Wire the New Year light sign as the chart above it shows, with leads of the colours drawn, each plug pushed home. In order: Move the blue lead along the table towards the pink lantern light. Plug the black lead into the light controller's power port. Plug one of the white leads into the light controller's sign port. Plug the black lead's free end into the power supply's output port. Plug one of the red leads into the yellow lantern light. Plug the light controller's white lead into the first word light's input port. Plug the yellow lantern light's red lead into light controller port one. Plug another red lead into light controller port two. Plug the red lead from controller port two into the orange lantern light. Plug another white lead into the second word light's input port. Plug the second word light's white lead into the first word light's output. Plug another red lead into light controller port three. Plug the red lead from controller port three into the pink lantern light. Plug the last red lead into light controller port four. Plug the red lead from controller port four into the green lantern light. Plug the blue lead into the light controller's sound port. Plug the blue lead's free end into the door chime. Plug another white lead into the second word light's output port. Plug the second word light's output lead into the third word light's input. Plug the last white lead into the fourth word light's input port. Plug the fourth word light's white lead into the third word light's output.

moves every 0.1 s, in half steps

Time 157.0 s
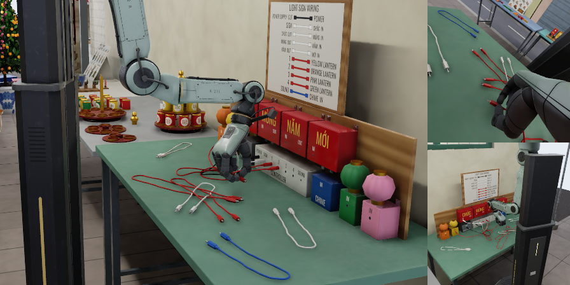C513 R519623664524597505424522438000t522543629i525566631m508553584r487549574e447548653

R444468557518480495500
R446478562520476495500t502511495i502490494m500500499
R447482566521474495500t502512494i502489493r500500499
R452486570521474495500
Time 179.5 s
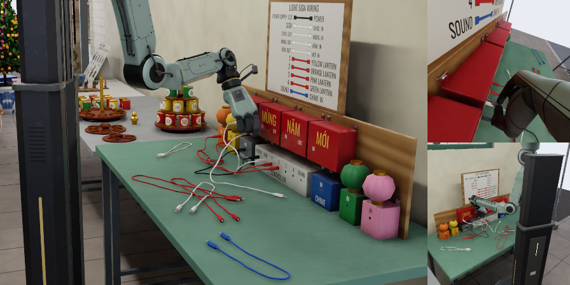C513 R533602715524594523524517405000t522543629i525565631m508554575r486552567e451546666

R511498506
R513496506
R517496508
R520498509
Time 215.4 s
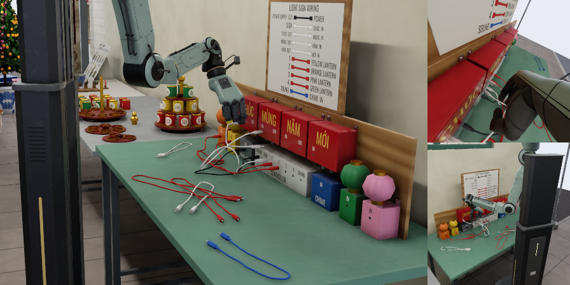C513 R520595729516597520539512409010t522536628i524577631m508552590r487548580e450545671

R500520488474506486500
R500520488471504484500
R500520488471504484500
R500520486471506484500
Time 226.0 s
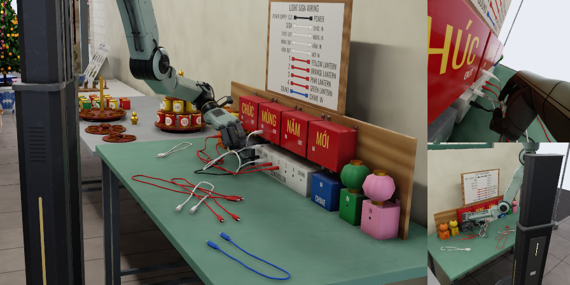C513 R522616716536591481531469410009t522536629i524577630m508552589r487548580e453542682

R506512497i499500501
R504508497
Ri499499501
hold
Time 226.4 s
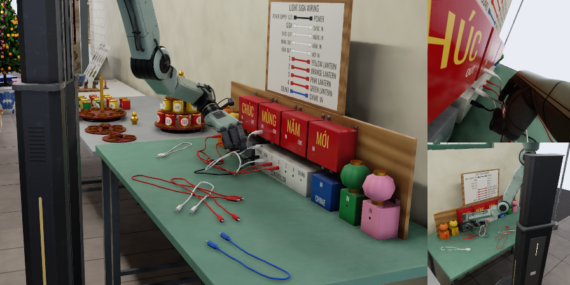C513 R523618716536591481531469410009t522536629i523576631m508552589r487548580e453541682

Ri500499500
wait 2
R500502500t500503500i500496500
R500504500t500505500i501495500
Rt500504500i501495500
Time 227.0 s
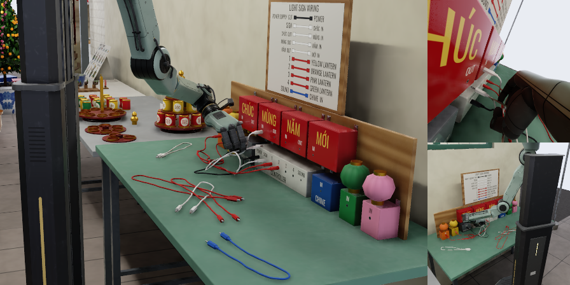C513 R523618716536591481531469410003t522539629i524572631m508552589r487548580e453541682

Ri501495500
Rt500501500i500495500
Rt500503500i500495500
Rt500504500i500495500
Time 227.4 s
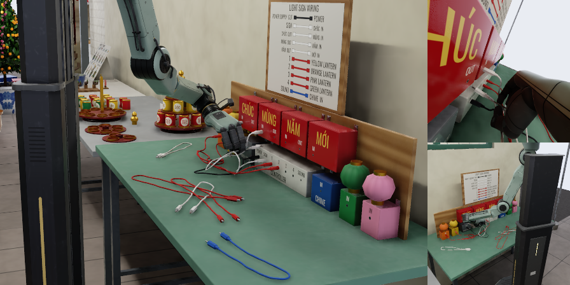C513 R523618716536591481531469410000t522542629i525566631m508552589r487548580e453541682

Rt500505500i501495500
Rt500505500i501495500
Rt500505500i501495499
Rt500506499i500499499
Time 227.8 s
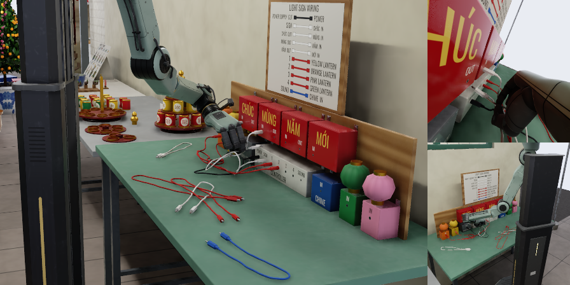C513 R523618716536591481531469410000t522545630i525563632m508552589r487548580e453541682

Rt500503498i500497498r500500499
Rt500505496i501494496m500500497r500500497
Rt501507495i502491495m500499496r500500496
Rr500500496
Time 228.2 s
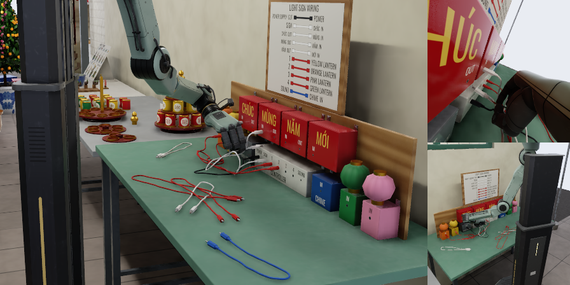C513 R523618716536591481531469410000t523546629i526562630m508552586r487548576e453541682

Rm500500496r500500497
Rt500506497m500500496r500500497
Rm500500496r500500497
R500498500m500500496r500501497
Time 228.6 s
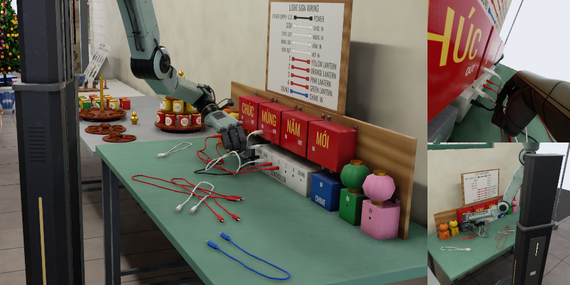C513 R523618716536591481531469410000t523546629i526561630m508552581r487549573e453541682

R496492503m500500496r500501497
R493486505m500500497r500501497
R491482505i500494497m500501497r500501497
R491482505
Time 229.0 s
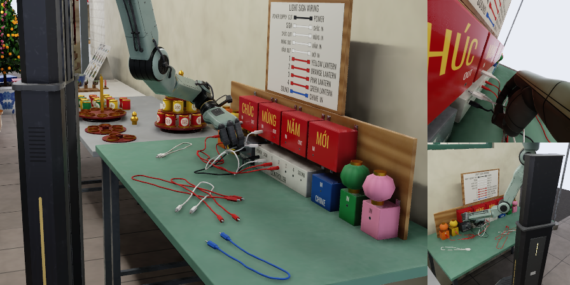C513 R521615717536591481532469410000t523546629i525561630m508552577r487550569e452542681

R494490503m500502498r500501498
Rr500502499
hold
hold
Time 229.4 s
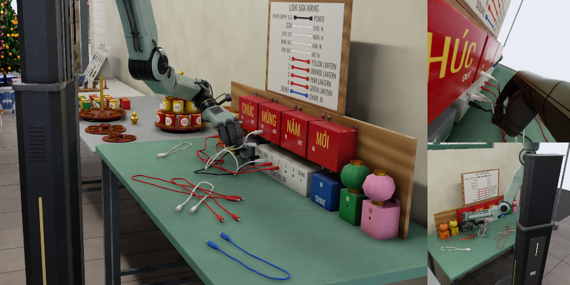C513 R521614717536591481531469410000t523546629i525561630m508554576r487552567e452542681

hold
hold
R490484501
R480470505502500502500
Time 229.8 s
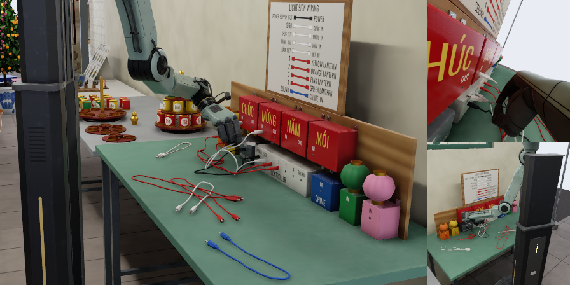C513 R519612717536591481531469410000t523546629i525561630m508554576r487552567e451542681

R479464505507496503500
R478464503509492505500
R478462501513490508500
R480462501516488510500
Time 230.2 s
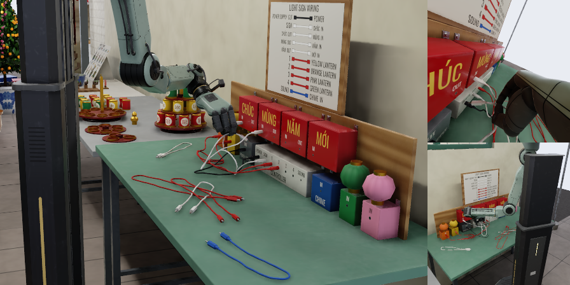C513 R514604719532594492538479410000t523546629i525561630m508554576r487552567e447545672

R480462501518486510500
R478464499518486510500
R475464498516486510500
R471468498514486510500
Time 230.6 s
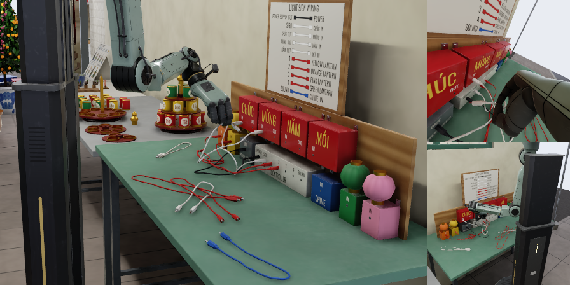C513 R509595719525597507549494413000t523546629i525561630m508554576r487552567e442547662

R471474496511490508500
R475480496509494507500
R486488498505496503500
hold
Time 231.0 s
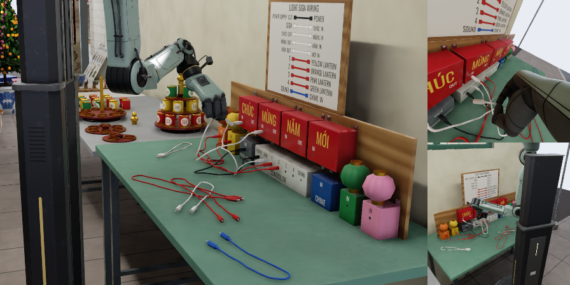C513 R504592719520597513554500416000t523546629i525561630m508554576r487552567e440548656

R500500502
hold
hold
hold
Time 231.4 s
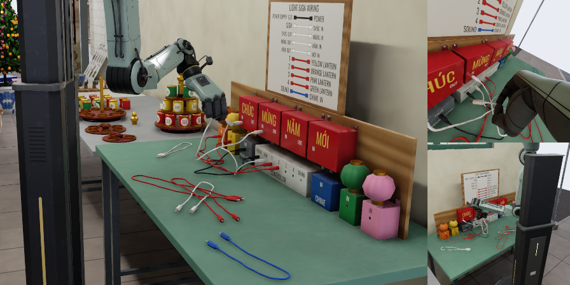C513 R504592719520597513553500415000t523546629i525561630m508554576r487552567e440548656

hold
R481506509500496500500
R464512515500490500500
R460518516500480502500
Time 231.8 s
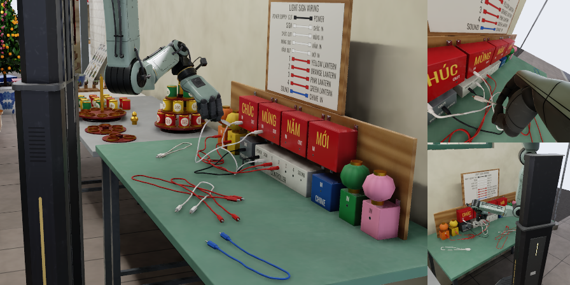C513 R499594721520597514558500419000t523546629i525561630m508554576r487552567e439548655

R464522513500468502500
R469524509500462500500
R473526506500460500500
R475530506500462502500
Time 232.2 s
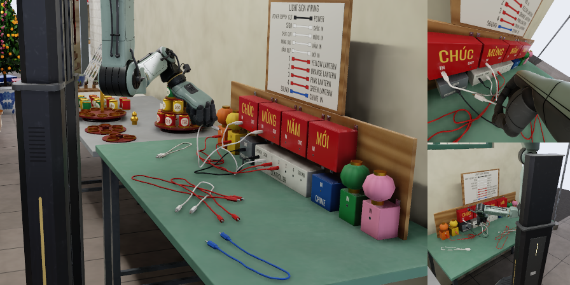C513 R492599723515597518579500438000t523546629i525561630m508554576r487552567e436548647

R477532505500462502500
R478536503500460502500
R478538501502460500500
R478540499502462500500
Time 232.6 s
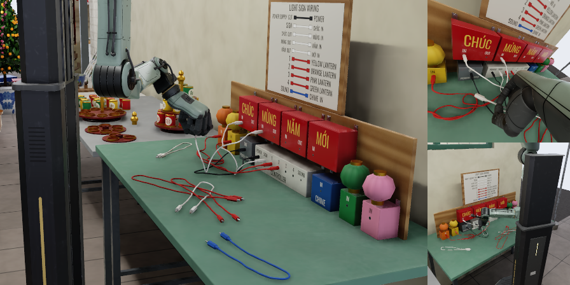C513 R487608724508597521593500464000t523546629i525561630m508554576r487552567e434548637

R477544495500462500500
R472554490500462500500
R469560484502466502500
R473554484502480502500
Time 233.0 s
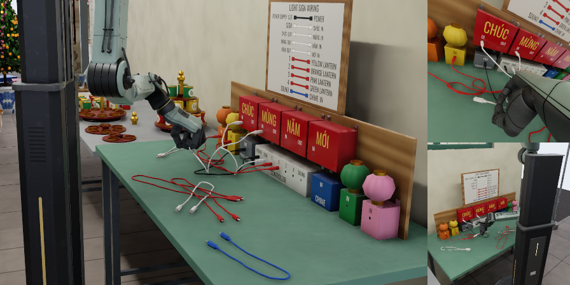C513 R480619722502598522599500489000t523546629i525561630m508554576r487552567e432546627

R479544483
R484538484
R486534486
R488530486
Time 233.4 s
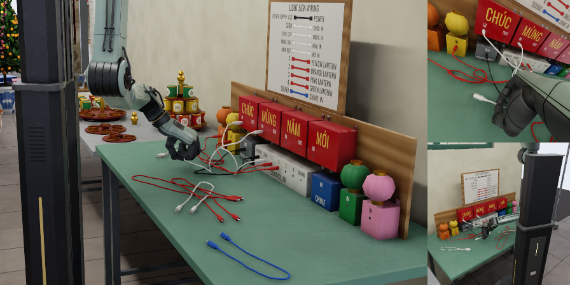C513 R477628719502597523599500490000t523546629i525561630m508554576r487552567e433545624

R488530484
R488528484
R488526486
R493516493
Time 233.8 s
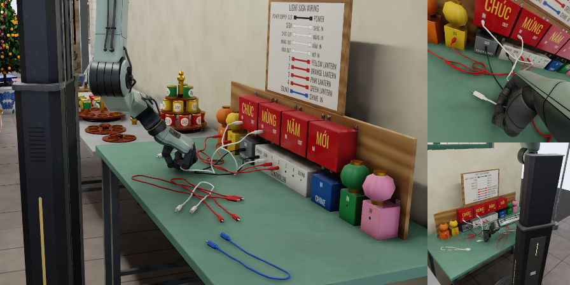C513 R474633716502597523599500490000t523546629i525561630m508554576r487552567e434545623

hold
hold
Ri501495497
Rt500502498i500500498m500500502r500498503
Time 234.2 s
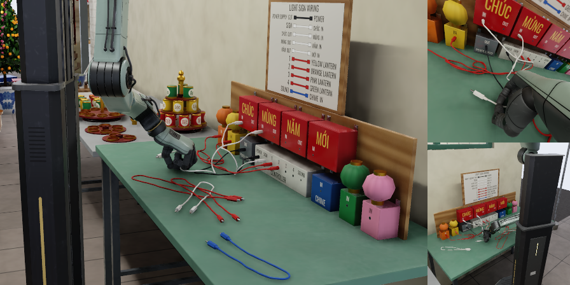C513 R474634716502597523599501490000t523546629i525561630m508554576r487552567e434545623

Rt500495500i499509500m500499505r500497508
Rt499490500i498514500m500499511r500499508
Rt500490501i498513501m500499507r500498508
Rr500499506
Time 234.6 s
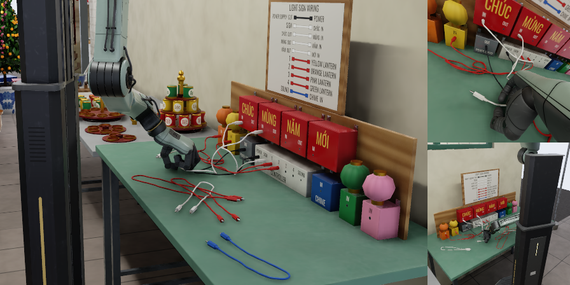C513 R474634716502597523599501490008t522537629i524575631m508553585r487549577e434545623

Rm499500505
Rt501500500r500500501
Rt500501500i500499500
Rm500500501
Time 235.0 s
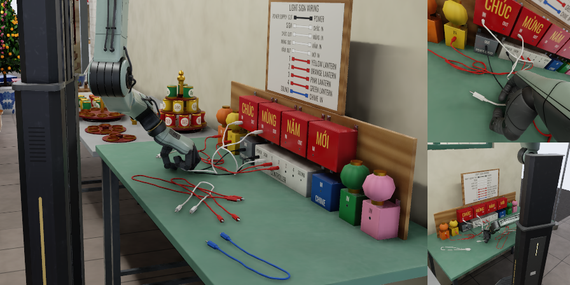C513 R474634716502597523599501490009t522536629i523577631m508552590r487548580e434545623

hold
hold
hold
hold
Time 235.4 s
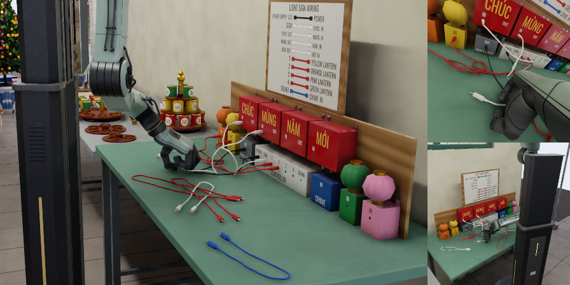C513 R474634716502597523599501490008t522537629i523576631m508552590r487548580e434545623

R501484504500496500500
R501470508500490500500
R500466516500486500500
R500468526500484500500
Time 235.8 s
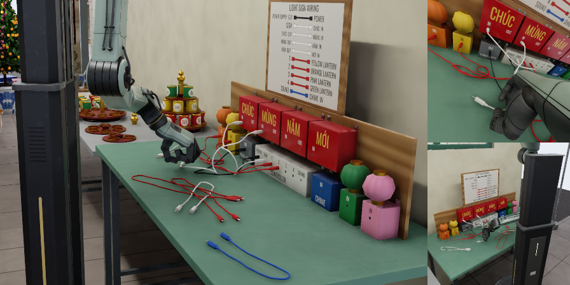C513 R474628719500597523600501498008t522537629i523576631m508552590r487548580e433545621

R500474528500486500500
R500480524500490500500
R498490514
R499498506
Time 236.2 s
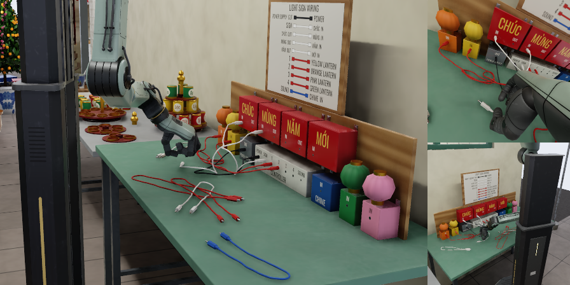C513 R474624723498597522600501504008t522537629i523576631m508552590r487548580e433545623

hold
hold
hold
R499510510502508500500
R501524522502516500500
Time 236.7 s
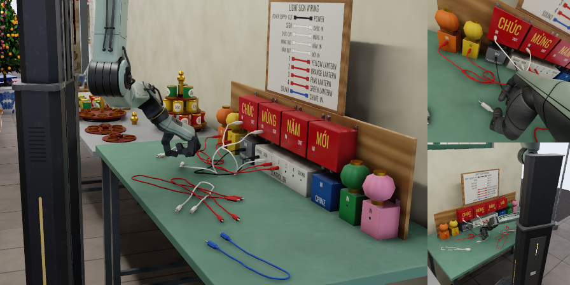C513 R474625724499597523600501502008t522537629i523576631m508552590r487548580e433545624

R502532526502520500500
R500536524502520500500
R498534514
R499526506500504500500
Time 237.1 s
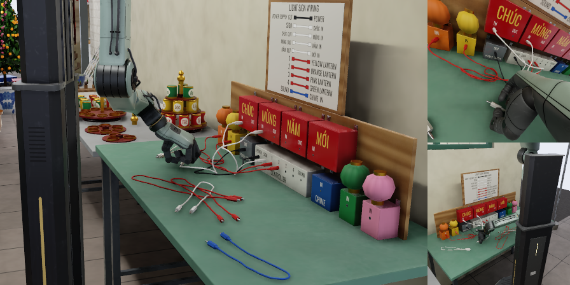C513 R474633729502597524599500489008t522537629i523576631m508552590r487548580e435547634

R500514500
hold
Rt500499500
hold
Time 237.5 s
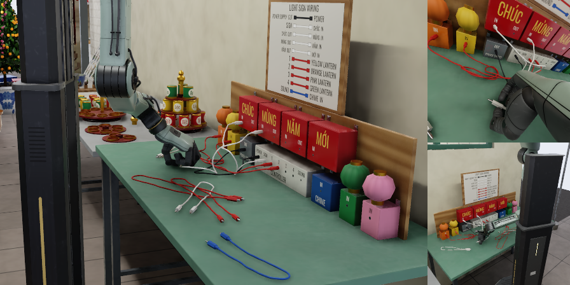C513 R474634729502597524599500488008t522537629i523576631m508552590r487548580e435547635

Rt500499500i500498500
Rt500504500i501495500
R500502500i501495500
Ri501495500
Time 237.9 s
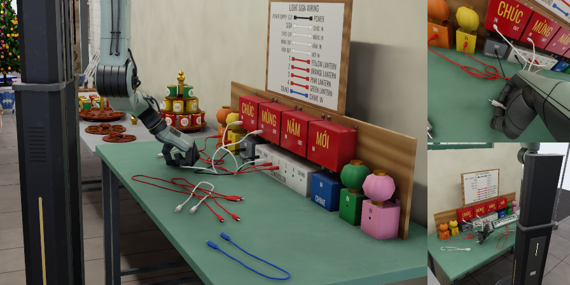C513 R474634729502597524599500488003t522540628i524571631m508552590r487548580e435547635

Ri500495500
Rt500502500i500495500
Rt500502500i500495500
Rt500502499i500497498
